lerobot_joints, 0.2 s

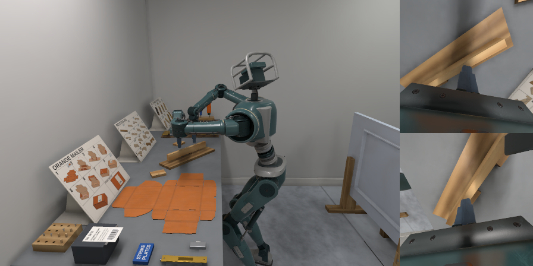R joints 113 16 -117 98 -70 68 139, 440 -40 104, 1 -1 -100, 92 39 0, 0. L joints 89 26 -88 90 -91 92 -3, 489 85 106, 1 0 -100, 92 39 1, 0. Torso joints 355. Base. Camera -249 1439 656, 38 -88 -29, -92 -39 -3
{"right_j1.pos": 112.5, "right_j2.pos": 16.5, "right_j3.pos": -117.3, "right_j4.pos": 97.6, "right_j5.pos": -70.3, "right_j6.pos": 68.3, "right_j7.pos": 139.1, "right_grip.pos": 0, "left_j1.pos": 88.9, "left_j2.pos": 25.8, "left_j3.pos": -87.8, "left_j4.pos": 89.7, "left_j5.pos": -91.4, "left_j6.pos": 91.6, "left_j7.pos": -3.2, "left_grip.pos": 0, "t1.pos": 354.8, "forward.pos": 0.0, "left.pos": 0.0, "turn_left.pos": 0.0}

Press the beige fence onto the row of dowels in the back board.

{"right_j1.pos": 112.6, "right_j2.pos": 16.5, "right_j3.pos": -117.2, "right_j4.pos": 97.6, "right_j5.pos": -70.3, "right_j6.pos": 68.4, "right_j7.pos": 139.0, "right_grip.pos": 0, "left_j1.pos": 88.9, "left_j2.pos": 25.7, "left_j3.pos": -87.8, "left_j4.pos": 89.7, "left_j5.pos": -91.4, "left_j6.pos": 91.6, "left_j7.pos": -3.3, "left_grip.pos": 0, "t1.pos": 354.8, "forward.pos": -0.1, "left.pos": 0.2, "turn_left.pos": 0.0}
